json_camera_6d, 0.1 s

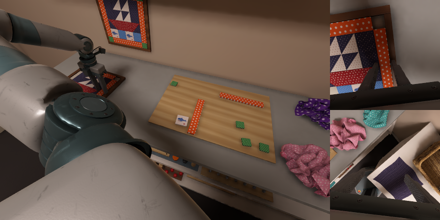R 540 290 159, 0 64 77, 32 73 -61, 128. L -355 -113 815, 0 65 76, 90 33 -27, 44. Base. Head 52 50. Camera 582, 0 -64 -77
{"right": {"position": [0.540, 0.290, 0.159], "rotation": [0.946, -0.249, 0.206, 0.323, 0.727, -0.606], "gripper": 0.128}, "left": {"position": [-0.355, -0.113, 0.815], "rotation": [0.426, -0.690, 0.584, 0.904, 0.327, -0.274], "gripper": 0.044}, "base": [0.000, 0.000, 0.000], "head": [0.911, 0.873]}

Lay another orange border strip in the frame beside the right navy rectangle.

{"right": {"position": [0.540, 0.290, 0.159], "rotation": [0.946, -0.249, 0.206, 0.323, 0.727, -0.605], "gripper": 0.128}, "left": {"position": [-0.354, -0.115, 0.811], "rotation": [0.426, -0.691, 0.584, 0.905, 0.327, -0.273], "gripper": 0.049}, "base": [0.000, 0.000, 0.000], "head": [0.910, 0.873]}
